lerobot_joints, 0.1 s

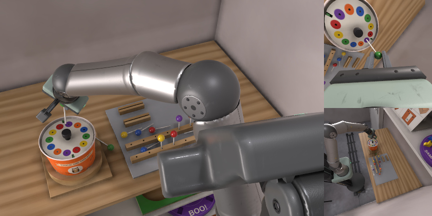R joints -22 19 12 101 -30 30 102, 580 278 252, 55 12 -83, 60 64 48, 23. Torso joints 528. Camera -118 286 944, 61 -28 -74, -39 -92 3
{"j1.pos": -21.7, "j2.pos": 19.1, "j3.pos": 11.7, "j4.pos": 101.5, "j5.pos": -30.2, "j6.pos": 30.4, "j7.pos": 101.7, "grip.pos": 21, "t1.pos": 527.6}

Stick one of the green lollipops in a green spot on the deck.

{"j1.pos": -39.3, "j2.pos": 19.8, "j3.pos": 1.5, "j4.pos": 103.4, "j5.pos": -51.0, "j6.pos": 32.0, "j7.pos": 124.6, "grip.pos": 0, "t1.pos": 527.5}
